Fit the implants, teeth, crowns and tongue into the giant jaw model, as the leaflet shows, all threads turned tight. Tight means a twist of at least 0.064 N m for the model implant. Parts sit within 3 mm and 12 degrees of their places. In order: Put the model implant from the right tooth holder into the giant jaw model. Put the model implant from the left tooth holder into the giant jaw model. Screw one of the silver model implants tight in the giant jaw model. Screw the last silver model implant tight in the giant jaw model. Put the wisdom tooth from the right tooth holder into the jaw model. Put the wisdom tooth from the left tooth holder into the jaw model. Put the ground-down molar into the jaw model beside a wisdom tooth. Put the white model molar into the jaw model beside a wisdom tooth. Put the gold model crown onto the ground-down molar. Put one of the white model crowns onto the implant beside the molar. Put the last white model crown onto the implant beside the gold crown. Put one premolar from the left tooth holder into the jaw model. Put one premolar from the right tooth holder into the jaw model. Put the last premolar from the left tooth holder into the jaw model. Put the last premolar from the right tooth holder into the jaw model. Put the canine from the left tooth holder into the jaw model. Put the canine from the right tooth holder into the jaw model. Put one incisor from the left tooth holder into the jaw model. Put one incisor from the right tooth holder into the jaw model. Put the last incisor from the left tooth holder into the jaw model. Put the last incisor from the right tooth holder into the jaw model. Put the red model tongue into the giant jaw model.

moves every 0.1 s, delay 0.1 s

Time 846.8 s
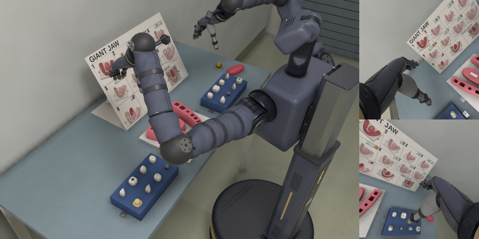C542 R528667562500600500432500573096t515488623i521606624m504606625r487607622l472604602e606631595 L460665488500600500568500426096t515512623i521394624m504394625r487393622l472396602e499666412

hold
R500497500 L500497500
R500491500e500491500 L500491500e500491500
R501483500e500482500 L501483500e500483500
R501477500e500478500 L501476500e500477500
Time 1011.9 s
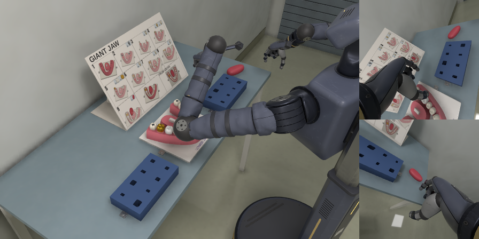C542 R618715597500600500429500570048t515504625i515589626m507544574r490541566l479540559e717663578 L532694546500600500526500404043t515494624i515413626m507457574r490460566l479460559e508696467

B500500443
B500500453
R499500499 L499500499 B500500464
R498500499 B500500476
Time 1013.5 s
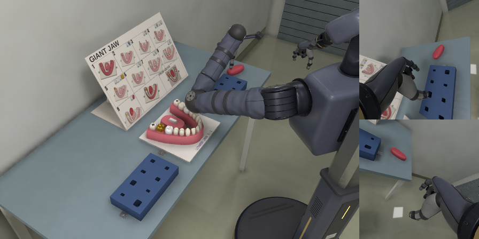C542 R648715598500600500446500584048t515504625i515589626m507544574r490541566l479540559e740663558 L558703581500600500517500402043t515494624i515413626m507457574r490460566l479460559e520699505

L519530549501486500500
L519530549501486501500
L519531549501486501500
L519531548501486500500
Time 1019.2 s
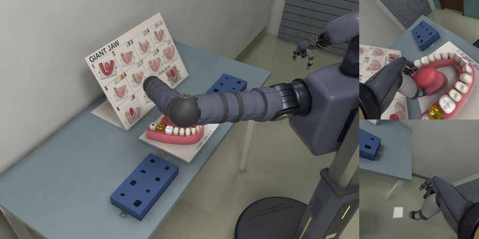C542 R648715598500600500446500584048t515504625i515589626m507544574r490541566l479540559e741663558 L494726518500600501447501415031t515485624i515422625m507456563r490458556l478459551e505648431

hold
L501500499
hold
hold
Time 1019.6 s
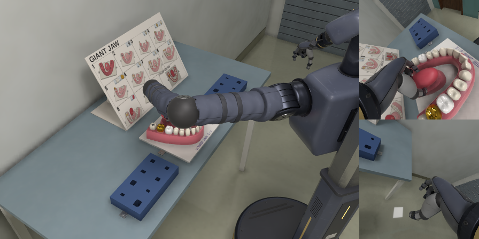C542 R648715598500600500446500584048t515504625i515589626m507544574r490541566l479540559e740663558 L494729518500600500447500415031t515485624i515422625m507456563r490458556l478459551e504650432

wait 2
L501500500
L501503500500501500500
L502505500
L502505500500501500500
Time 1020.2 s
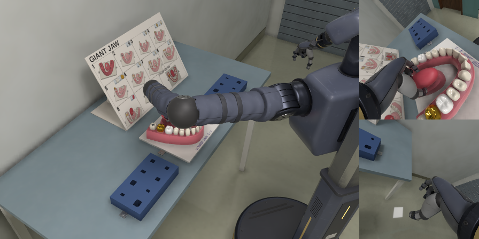C542 R648715598500600500446500584048t515504625i515589626m507544574r490541566l479540559e740663558 L494730518500600500447500415031t515485624i515422625m507456563r490458556l478459551e504650432

L501505500
L500505500
L500505500
L500505500
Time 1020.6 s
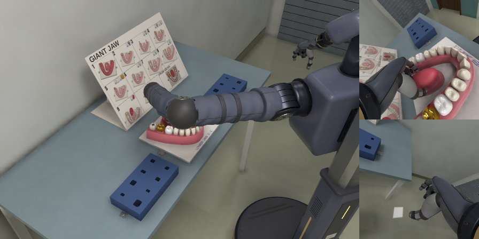C542 R648715598500600500446500584048t515504625i515589626m507544574r490541566l479540559e740663558 L494732518500600500446500416031t515485624i515422625m507456563r490458556l478459551e503651433

L500505500
hold
hold
hold
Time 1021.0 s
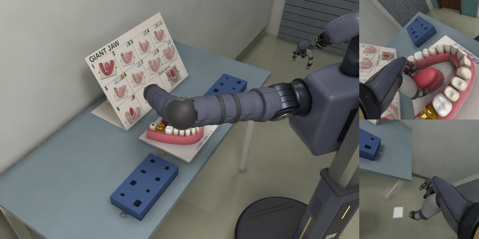C542 R648715598500600500446500584048t515504625i515589626m507544574r490541566l479540559e740663558 L494734518500600500446500416031t515485624i515422625m507456563r490458556l478459551e503652433

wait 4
Lt501484498i502515498r500499500l500499500
Lt500496500i500504500l500499500
L501500500500499499500t500501500i500499500r500501500l500501500
L501498500t500502500i500498500r500501500l500501500
L500489500500500500500t500503500i500497500
L500478500500501501500t500504500i500496500m500500501
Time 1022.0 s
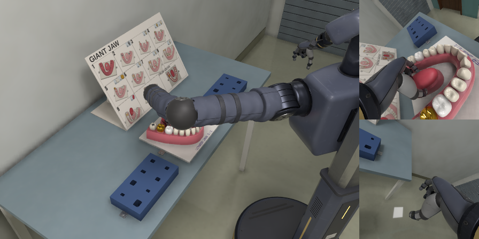C542 R648715598500600500446500584048t515504625i515589626m507544574r490541566l479540559e740663558 L494734518501600500447500415034t515488624i514420626m507456563r490459556l478459551e503652433

L500465500t500506500i500493500m500501505r500501502l501502502
L500456500t501503500i501496500m500502507r500501506l501501505
L500453500t501505500i501495500m500501507
L500457500m500499506l500500503
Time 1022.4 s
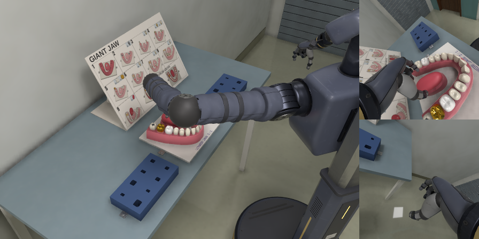C542 R648715598500600500446500584048t515504625i515589626m507544574r490541566l479540559e740663558 L494720518500600500446500416042t515493624i515414626m507457568r491460559l479461554e505647430

L500468500i500497500r500500502l500500502e504489497
L500479500r500500502
L500490500l500500502
Lm500500501r500500502
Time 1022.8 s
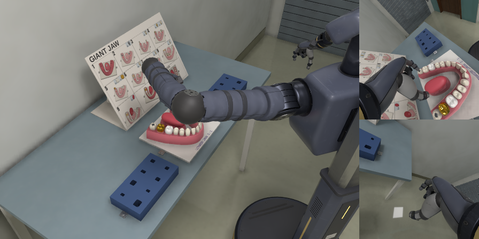C542 R648715598500600500446500584048t515504625i515589626m507544574r490541566l479540559e740663558 L494705518500600500446500416048t516496624i515410626m507456573r490460563l478461557e507642428

hold
Lr500500502l501500501
hold
hold
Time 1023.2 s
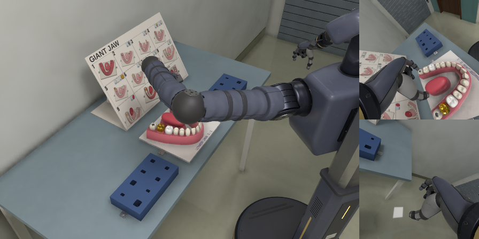C542 R648715598500600500446500584048t515504625i515589626m507544574r490541566l479540559e740663558 L494704518500600500446500416048t515496624i515410626m507456574r490460566l479461559e507642428

hold
hold
hold
hold
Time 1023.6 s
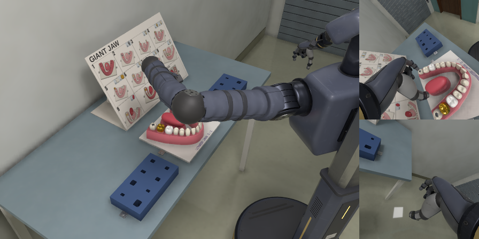C542 R648715598500600500446500584048t515504625i515589626m507544574r490541566l479540559e740663558 L494704518500600500446500416048t515496624i515410626m507456574r490460566l479461559e507642428

L500500500
done
